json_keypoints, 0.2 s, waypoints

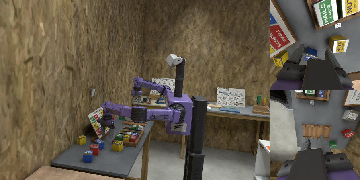R 390 -349 221, 0 0 -100, 99 14 0, 37. L 549 168 86, -1 0 -100, -79 61 1, 75. Base. Camera 232 1721 682, 8 -98 -16, -99 -9 5
{"right": {"points": [389.9, -349.8, 340.5, 362.2, -353.3, 220.4, 418.3, -345.5, 220.6]}, "left": {"points": [550.3, 168.9, 206.1, 510.8, 197.7, 86.5, 586.2, 139.1, 85.7]}, "base": [0.0, 0.0, 0.000]}

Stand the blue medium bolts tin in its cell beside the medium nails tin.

{"right": {"points": [390.1, -350.0, 340.4, 362.3, -353.5, 220.3, 418.4, -345.7, 220.5]}, "left": {"points": [591.0, 209.6, 203.0, 558.4, 245.1, 83.2, 623.7, 175.5, 82.8]}, "base": [0.1, 0.0, 0.001]}
